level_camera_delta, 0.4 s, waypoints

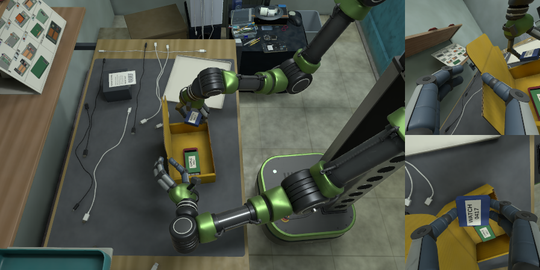R -45 974 654, 1 100 0, 96 -1 -26, 52, tips 0 -33 145, 12 36 146, -12 35 147. L -120 857 405, -49 -6 87, 64 66 40, 33, tips 0 26 145, 12 -25 147, -12 -24 147. Base. Camera 1890, -1 86 51, 100 1 0

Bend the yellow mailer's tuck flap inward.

R482536456500469501485t500508499i500492499m500493499 L496500526497505499501t500500500i500500500m500499500 B500500500
